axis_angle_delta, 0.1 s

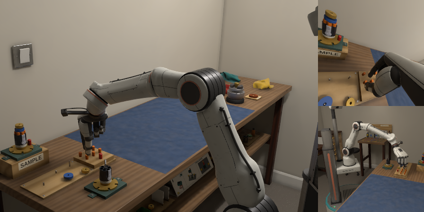R 528 -536 71, 1 -4 -100, 26 -96 4, 8, tips 22 46 176, 24 87 178, 8 62 106, -14 57 94, -30 56 84. Base. Camera 380 789 703, -9 -94 -33, -100 8 3

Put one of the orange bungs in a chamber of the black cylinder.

position: 0.0 0.0 -1.1; gripper: 0.8; thumb: 0.0 0.0 0.0; index: 0.0 0.0 0.0; middle: 0.1 0.0 0.0; ring: 0.0 0.0 0.1; little: 0.0 0.0 0.0
